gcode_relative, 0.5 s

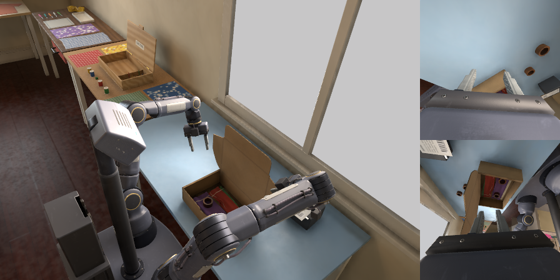R 417 -224 297, 1 64 -77, -97 -19 -17, 26. L 473 274 124, -1 -36 -93, 75 -62 23, 62. Base. Camera -166 -624 1070, 48 61 -63, 81 -59 3

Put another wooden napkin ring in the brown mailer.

T1 G91 G1 X20.3 Y-1.5 Z31.7 A7.2 B6.0 C-5.1 S26.1
T2 G91 G1 X48.4 Y-5.4 Z-13.7 A-5.8 B10.0 C16.5 S62.4
